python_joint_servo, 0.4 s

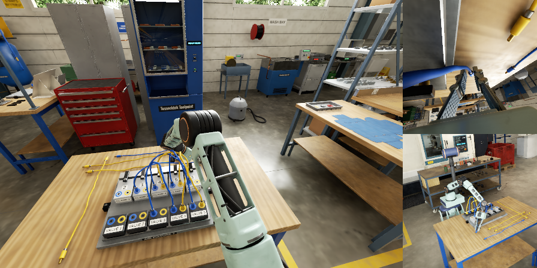R joints -9 56 10 79 -62 55 -61, 681 -9 28, 29 -57 -77, 90 45 0, 21. Torso joints 364. Base. Head -12 33. Camera 7 117 670, 82 -17 -55, -20 -98 0
arm.servo_j([-0.150, 0.977, 0.169, 1.375, -1.076, 0.958, -1.065])
arm.gripper.move(0.021)
torso.move(0.364)
base.move(0.000, 0.000, 0.000)
head.move(-0.202, 0.584)

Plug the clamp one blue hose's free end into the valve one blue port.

arm.servo_j([-0.144, 0.984, 0.165, 1.369, -1.078, 0.950, -1.068])
arm.gripper.move(0.011)
